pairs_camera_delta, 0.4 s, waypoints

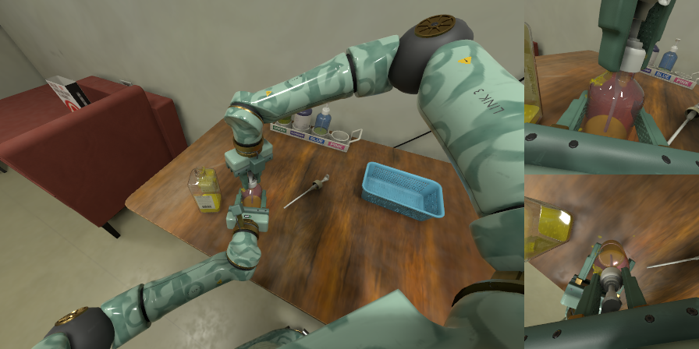R -31 20 539, 0 67 74, 81 -43 39, 30. L -31 60 597, 8 -64 76, 100 7 -4, 61. Base. Head -20 48. Camera 555, 0 -67 -74

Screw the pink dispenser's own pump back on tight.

R: position x=+1 y=+3 z=+1 rotation rx=+0.0 ry=+0.2 rz=-0.1 grip=-6 | L: position x=+0 y=+0 z=+1 rotation rx=+0.0 ry=+0.1 rz=-0.1 grip=-4 | base forward=+0 left=+0 turn_left=+0.0 | head pan=+0.2 tilt=+0.0
